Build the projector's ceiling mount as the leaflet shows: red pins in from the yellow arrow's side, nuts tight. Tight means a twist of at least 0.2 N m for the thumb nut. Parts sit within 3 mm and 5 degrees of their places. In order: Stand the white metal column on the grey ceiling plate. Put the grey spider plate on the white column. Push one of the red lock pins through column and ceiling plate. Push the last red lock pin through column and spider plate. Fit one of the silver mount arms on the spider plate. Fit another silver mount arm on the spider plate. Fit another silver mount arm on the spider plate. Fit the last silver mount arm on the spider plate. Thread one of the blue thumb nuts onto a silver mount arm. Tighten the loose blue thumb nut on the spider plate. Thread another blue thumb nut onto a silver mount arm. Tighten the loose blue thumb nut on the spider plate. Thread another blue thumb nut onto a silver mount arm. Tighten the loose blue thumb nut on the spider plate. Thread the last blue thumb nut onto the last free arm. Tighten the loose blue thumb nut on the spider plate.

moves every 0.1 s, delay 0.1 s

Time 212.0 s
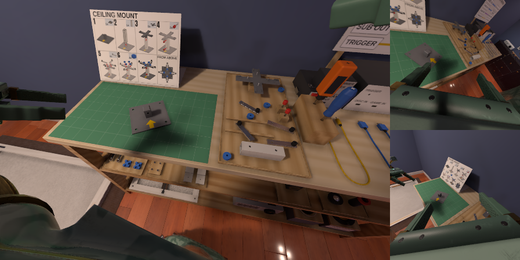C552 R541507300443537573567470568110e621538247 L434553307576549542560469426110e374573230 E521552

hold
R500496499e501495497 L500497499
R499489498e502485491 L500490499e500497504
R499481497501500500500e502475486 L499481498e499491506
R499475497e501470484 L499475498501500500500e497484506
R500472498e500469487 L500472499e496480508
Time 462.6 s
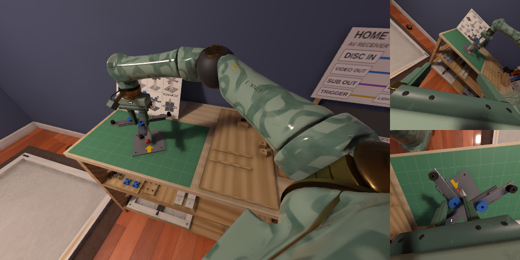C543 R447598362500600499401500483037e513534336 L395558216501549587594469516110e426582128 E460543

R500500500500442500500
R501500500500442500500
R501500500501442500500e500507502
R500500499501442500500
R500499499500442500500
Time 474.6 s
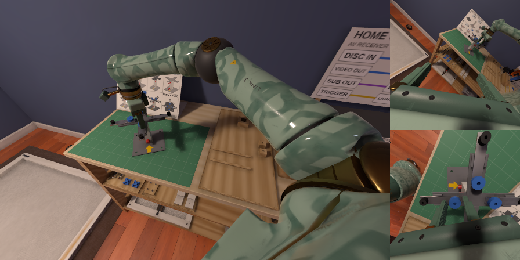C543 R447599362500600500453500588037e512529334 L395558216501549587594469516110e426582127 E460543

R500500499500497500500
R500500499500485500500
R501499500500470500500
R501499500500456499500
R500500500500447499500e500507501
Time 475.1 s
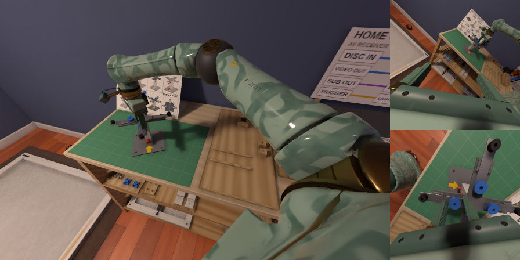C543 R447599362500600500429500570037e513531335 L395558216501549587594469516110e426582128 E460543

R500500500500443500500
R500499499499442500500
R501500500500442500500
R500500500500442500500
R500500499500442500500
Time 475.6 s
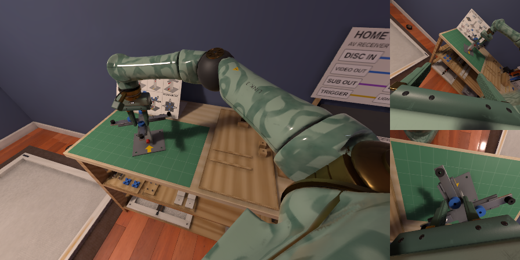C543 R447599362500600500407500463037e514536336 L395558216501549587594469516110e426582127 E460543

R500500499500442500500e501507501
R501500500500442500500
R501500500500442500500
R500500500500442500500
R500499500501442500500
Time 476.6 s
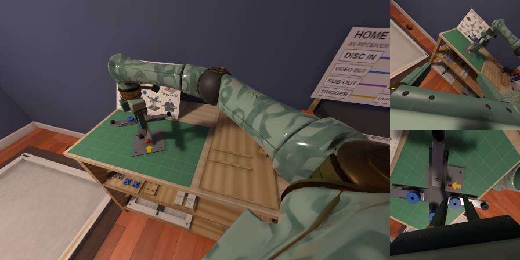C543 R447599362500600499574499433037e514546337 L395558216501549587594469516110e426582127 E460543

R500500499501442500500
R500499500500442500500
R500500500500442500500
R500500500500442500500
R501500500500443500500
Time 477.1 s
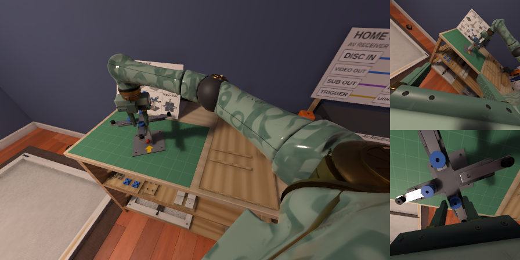C543 R447599362500600499594500533037e513551336 L395558216501549587594469516110e426582128 E460543

R501499500500451500500e500504500
R500500500501461500463
R500499500501478500500
hold
hold
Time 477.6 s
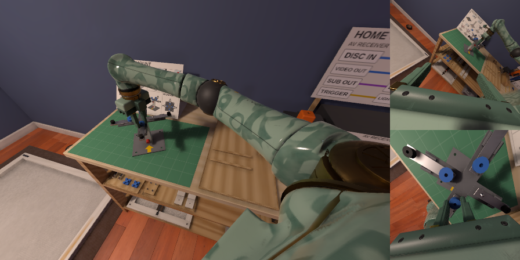C543 R447599362501600500552500585026e513552336 L395557216501549587594469516110e426582127 E460543

hold
R500499499500500500500
hold
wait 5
R501499499500515500500
R501499499500531500500
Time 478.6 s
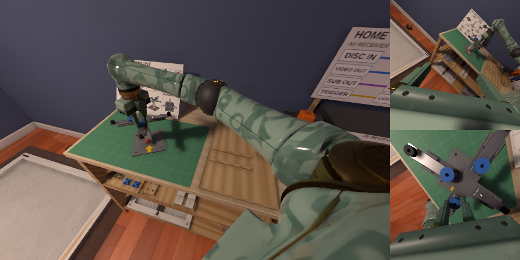C543 R447599362500600500564500576026e513552336 L395558216501549587594469516110e426582127 E460543

R501499500500545500500
R501499500500553500500
R501499500500557500500
R501499500500558500500
R501499500500558500500e502489501
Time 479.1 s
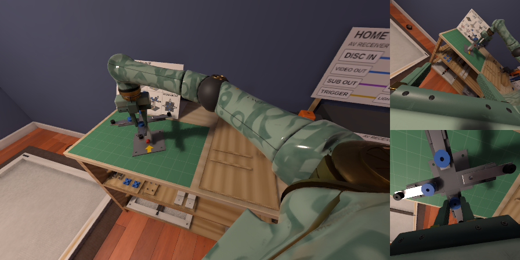C543 R447599362500600500599499488026e514549336 L395558216501549587594469516110e426582127 E460543

R500499499500558500500
R500499500500558500500
R500499500500558500500
R501499500500558500500
R501499500501558500500
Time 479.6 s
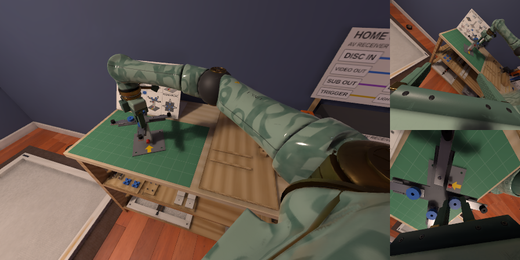C543 R447599362500600499538499407026e514544337 L395558216501549587594469516110e426582128 E460543

R501499500500558500500e501488500
R501499500500558500500
R501500500500558500500
R500500500501557500500
R500499500500550500500
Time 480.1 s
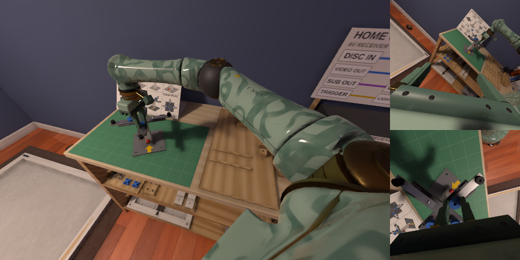C543 R447599362500600500446500416026e514539337 L395558216501549587594469516110e426582128 E460543

R501499500500541500500
R501499501500534500500
R501500501501529500500
R500500500501526500500
R500499500500524500500e497493499
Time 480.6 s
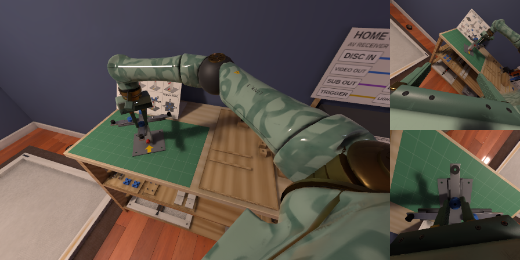C543 R447599362500600500406500467026e514537337 L395558216501549587594469516110e426582128 E460543

R500499500500522500500
R501499500500520500500
R501499500501518500500
R501499500500517500500
R501499500500516499500
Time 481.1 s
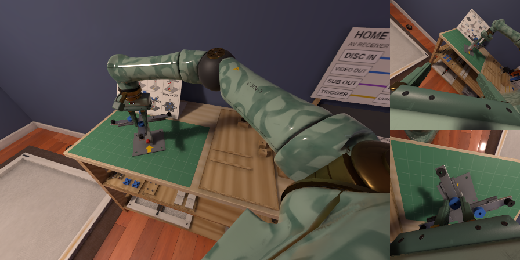C543 R447599362500600499400500498026e514534336 L395558216501549587594469516110e426582127 E460543

R501499500500515499500
R501500500501514499500
R502500500501514499500
R502500501500511499500
R502499501500507499500
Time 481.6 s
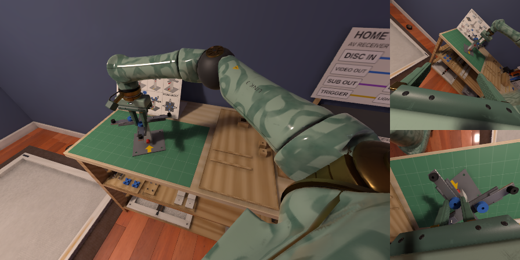C543 R446599362500600499403500523026e513533336 L395558216501549587594469516110e426582128 E460543

R502500501500505499500
R502500501500505499500
R502500500500505499500
R501500500500499500500
hold
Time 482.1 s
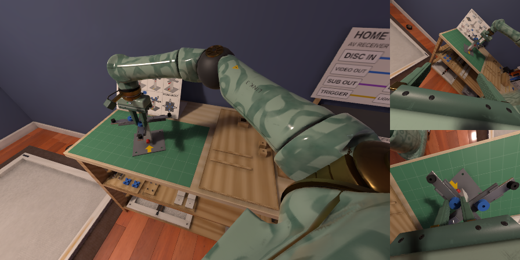C543 R447599362499600499404500527026e513533336 L395558216501549587594469516110e426582128 E460543

hold
hold
hold
R500500500500504500500
R500500500500509500500
R501500500500512500500
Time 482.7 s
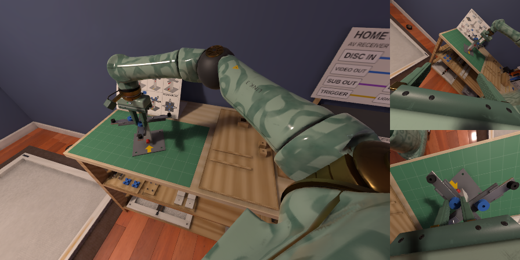C543 R446599362499600499406500533026e513533336 L395558216501549587594469516110e426582128 E460543

R501500500500512500500
R501499501500508500500
hold
hold
R502500500500496500500
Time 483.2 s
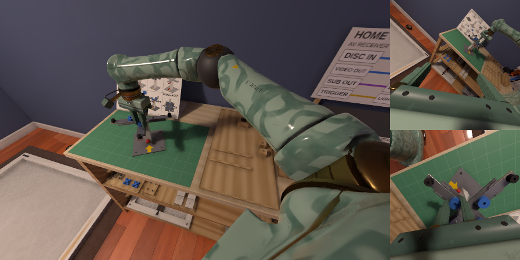C543 R446599362499600499408500540026e513533335 L395558216501549587594469516110e426582128 E460543

R502500500500492500500
R501500500500493500500
hold
hold
R499500500500500500513
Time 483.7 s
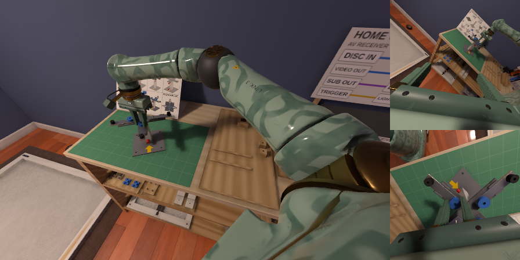C543 R447599362500600499406500533026e513533336 L395558216501549587594469516110e426582128 E460543

hold
hold
hold
R501499500
hold
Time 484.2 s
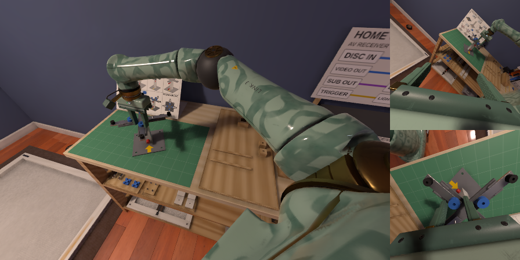C543 R446599362500600499406500533039e513533335 L395558216501549587594469516110e426582127 E460543

hold
hold
R500493500
R502487500
R510479500502498502500
R521476501504496504500
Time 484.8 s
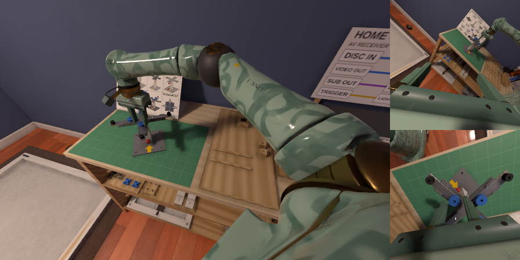C543 R449593362498600501405498531039e516530336 L395558216501549587594469516110e427582128 E461543

R540485505509493507500
R555500507513489509500
R565509507515485507500
R567511506517482504500
R568513506518480500500
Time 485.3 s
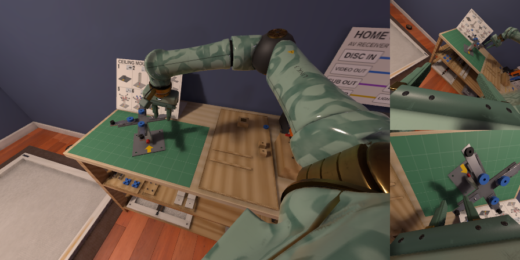C543 R475593365484596523402482508039e555528342 L395558216501549587594469516110e426582127 E460543

R568513506517480496500
R569513509516480492500e564516482
R570513512515479488500
R569512516512479484500
R569513520508479481500
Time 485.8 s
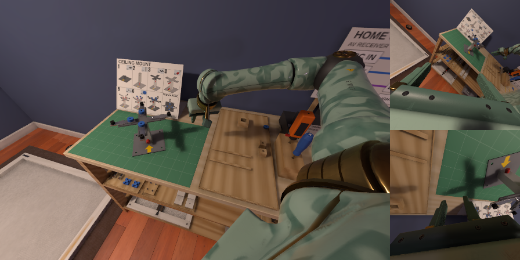C543 R515600372487589543407504464039e589538332 L395558216501549587594469516110e426582128 E460543

R568513524504479479500
R567512528500479479500
R564511532496479481500
R562511535492479482500
R560510536488480485500
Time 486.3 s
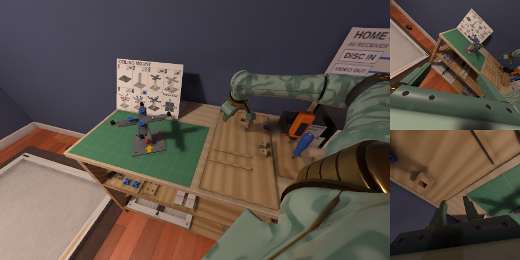C543 R549606387502594535434527430039e602544322 L395558216501549587594469516110e426582128 E460543

R558509537486481489500
R556510535484482493500
R554511530484484496500
R550512519485487499500e481496516
R547514507487489501500e483498514
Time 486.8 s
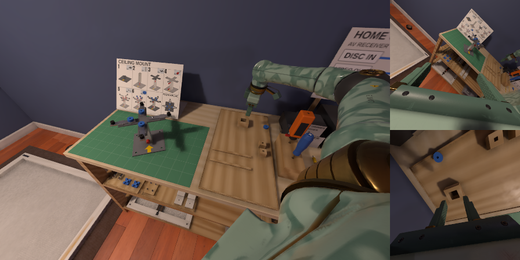C543 R575612400503599510458510410039e595542328 L395558216501549587594469516110e426582127 E460543

R543514499491493502500
R539516494495496501500
R533519492
R527522493499500500500
R518520495
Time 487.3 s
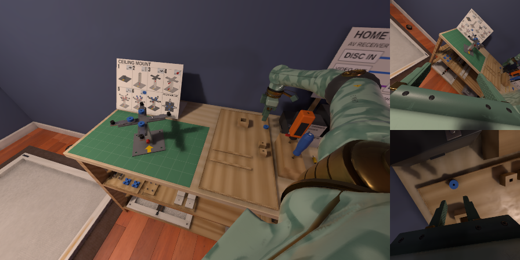C543 R594621398500600500465500406039e594545329 L395558216501549587594469516110e426582128 E460543

R509514497
R503507498
hold
hold
hold
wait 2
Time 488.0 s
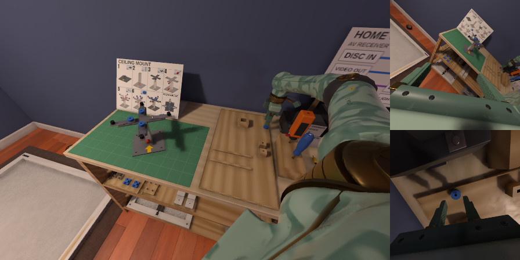C543 R596626397500600500465500406039e594546329 L395558216501549587594469516110e426582128 E460543

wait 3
R500500500
hold
hold
R500500500
hold
R500501500
R501503499
R502506497
R504512496
R504517496
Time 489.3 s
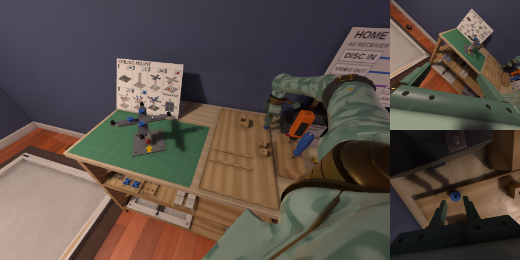C543 R597630396500600500465500406039e593547329 L395558216501549587594469516110e426582128 E460543

R502515498
R501510499
hold
hold
hold
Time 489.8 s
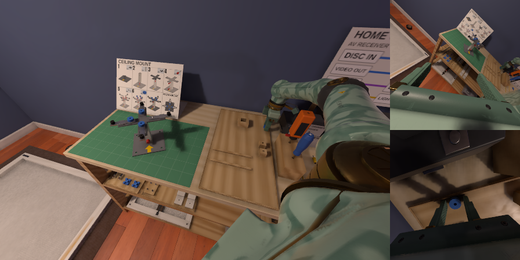C543 R598633396500600500465500406039e592549330 L395558216501549587594469516110e426582128 E460543

R500500500501500500461
hold
hold
hold
R500499500
R500496500
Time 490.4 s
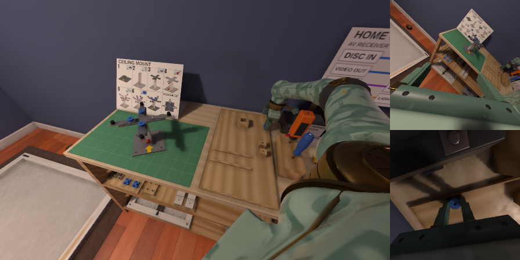C543 R598633396500600501465501406025e593549329 L395558216501549587594469516110e426582127 E460543

R500491500
R500485499
R500481499
R500483499
R500488500
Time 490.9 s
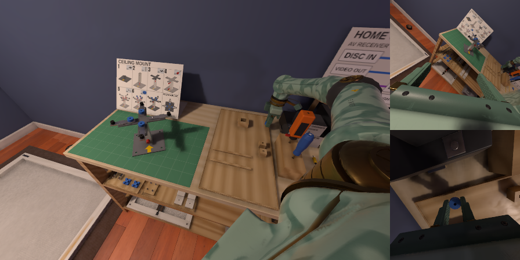C543 R598626396500600501465501406025e596546327 L395558216501549587594469516110e426582128 E460543

R500494500
R500498500
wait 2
R495497501
R489493502
R479488505
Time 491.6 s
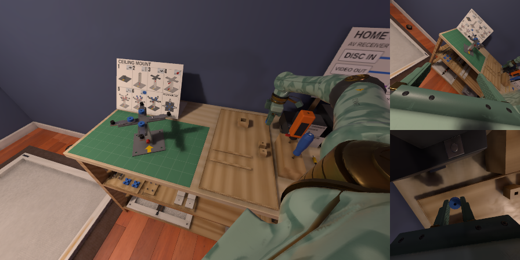C543 R595623396500600501465501406025e596546327 L395558216501549587594469516110e426582127 E460543

R471483507
R464480508500499499500
R460479506501497499500
R454480498507488497500
R451482489513478495500
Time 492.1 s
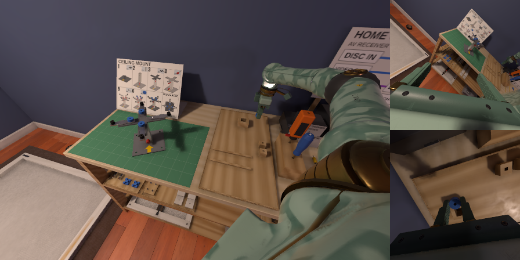C543 R576614399502600505472505404025e595543328 L395558216501549587594469516110e426582127 E460543

R448484477516469493500
R447488469515464491500
R447490466514460490500
R448491466512457490500
R449490469509456489500
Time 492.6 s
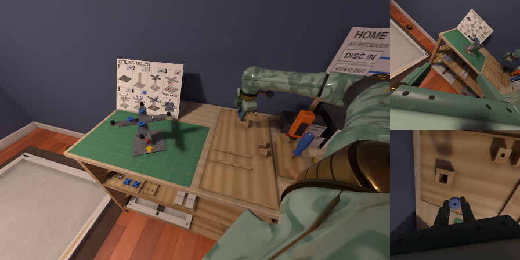C543 R548607385505593535539531413025e602544322 L395558216501549587594469516110e426582127 E460543

R448490472507456488500
R446490476506455487500
R445490480505454486500e477490520
R444489485504454486500
R443488489502455486500
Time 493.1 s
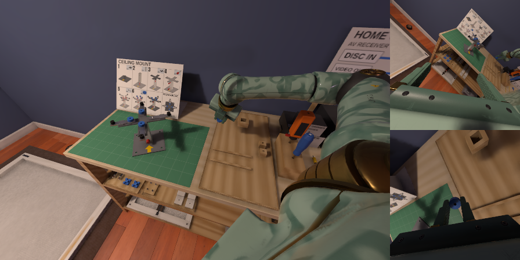C543 R519601373493589544595519476025e592541330 L395558216501549587594469516110e426582128 E460543

R443489493500455486500
R442488497499455486500
R442487501497456487500e450485519
R441486504495456486500
R441485506493457486500
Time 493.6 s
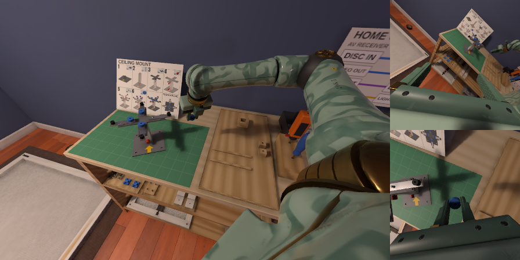C543 R492596372485593533588497547025e566534341 L395558216501549587594469516110e426582128 E460543

R441486506492459486500
R443486506490463488500
R446487505490468489500
R454495504490475490500
R464505503492481492500
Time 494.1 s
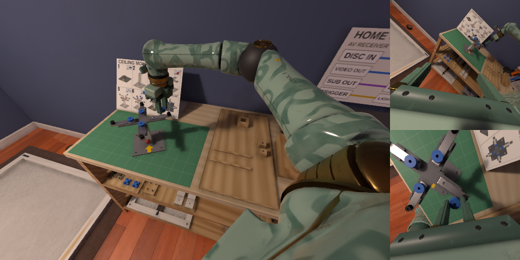C543 R462589375494600507537496593025e527533341 L395558216501549587594469516110e426582127 E460543

R478512502495489495500
R492514501498496498500
R500510501
hold
hold
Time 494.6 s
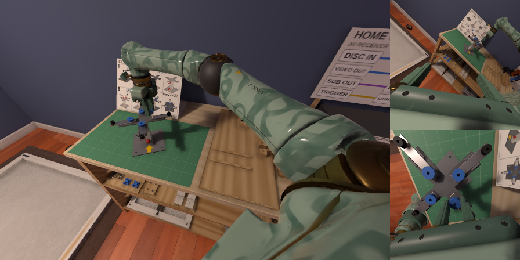C543 R453595376500600499523501597025e514538337 L395558216501549587594469516110e426582127 E460543

hold
hold
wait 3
R501501501
R502503501501500500500
R503504500
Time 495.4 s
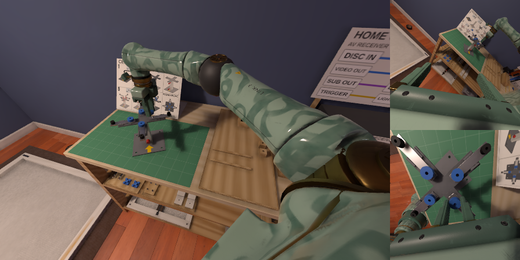C543 R454596376500600500524500597025e515538337 L395558216501549587594469516110e426582128 E460543

R503504499
R502505499
R502505499
R502504499
R501503500
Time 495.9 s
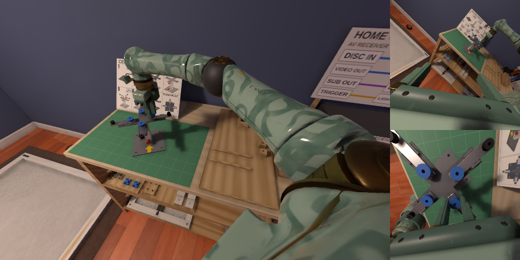C543 R455598376500600500524500597025e517539338 L395558216501549587594469516110e426582127 E460543

R501504500
R501504500
R500500500500500500500
hold
hold
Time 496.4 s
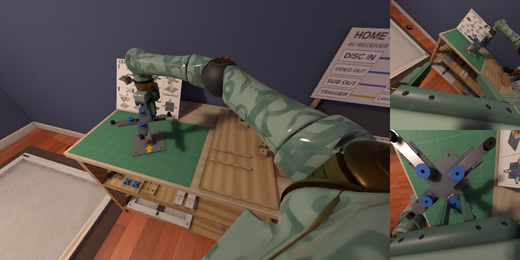C543 R455598376500600499524501597025e516540338 L395558216501549587594469516110e426582128 E460543

hold
hold
hold
R500500501501515500500
R500500501501531500500
R500500501501545500500
